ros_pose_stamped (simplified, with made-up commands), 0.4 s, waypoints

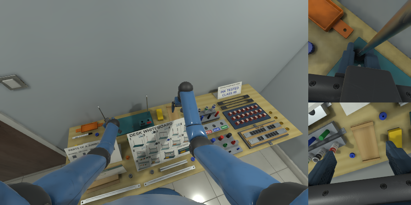R 628 -181 224, 6 -4 -100, -4 100 -4, 94. L 624 370 44, 46 49 -74, 73 -68 0, 22. Base. Head 0 52. Camera 106 0 961, 62 0 -78, 0 -100 0
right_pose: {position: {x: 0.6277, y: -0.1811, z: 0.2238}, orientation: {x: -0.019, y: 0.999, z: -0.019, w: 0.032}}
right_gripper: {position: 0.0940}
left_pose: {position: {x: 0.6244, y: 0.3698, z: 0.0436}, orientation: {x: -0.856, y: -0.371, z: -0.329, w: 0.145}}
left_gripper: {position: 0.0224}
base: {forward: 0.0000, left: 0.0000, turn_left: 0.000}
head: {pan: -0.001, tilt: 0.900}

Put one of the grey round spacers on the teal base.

right_pose: {position: {x: 0.6276, y: -0.1811, z: 0.2239}, orientation: {x: -0.019, y: 0.999, z: -0.019, w: 0.032}}
left_pose: {position: {x: 0.6245, y: 0.3697, z: 0.0391}, orientation: {x: -0.856, y: -0.371, z: -0.329, w: 0.144}}
left_gripper: {position: 0.0142}
base: {forward: 0.0001, left: 0.0000, turn_left: 0.000}
head: {pan: 0.000, tilt: 0.902}
